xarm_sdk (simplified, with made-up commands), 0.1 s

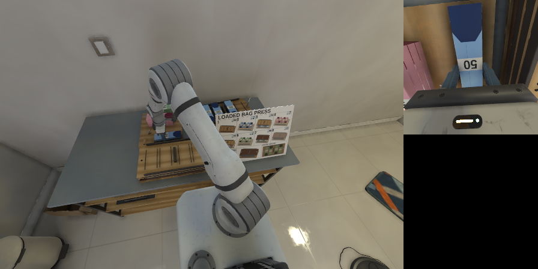R 564 279 33, 0 0 -100, -100 1 0, 49. Base. Head -10 53. Camera -3 138 755, 59 -11 -80, -18 -98 0
arm.set_servo_cartesian([563.8, 278.7, 32.6, 179.8, 0.2, -90.4])
arm.set_gripper_position(380)
base.move(0.0, 0.0, 0.0)
head.move(-10.2, 53.2)

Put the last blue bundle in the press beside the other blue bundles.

arm.set_servo_cartesian([564.9, 256.2, 72.3, 180.0, 0.3, -90.4])
arm.set_gripper_position(369)
base.move(-0.2, 0.0, 0.0)
